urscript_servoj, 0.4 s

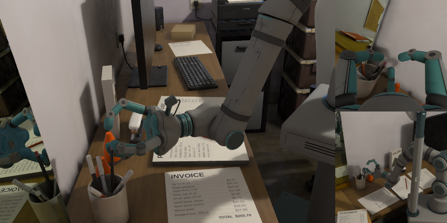R joints -59 9 60 87 -4 -72 98, 418 579 190, 44 89 10, 89 -43 -10, 42, tips 0 -31 160, 27 15 161, -26 15 161. Camera -105 968 590, 58 -67 -47, -78 -63 -5
servoj([-1.0364, 0.1518, 1.0523, 1.5230, -0.0760, -1.2528, 1.7041])
rq_move(197)
set_thumb([0.000, -0.031, 0.160])
set_index([0.027, 0.015, 0.161])
set_middle([-0.026, 0.015, 0.161])

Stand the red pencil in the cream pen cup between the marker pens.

servoj([-1.0202, -0.0791, 0.8457, 1.8380, -0.0386, -0.9662, 1.7354])
set_thumb([0.000, -0.031, 0.161])
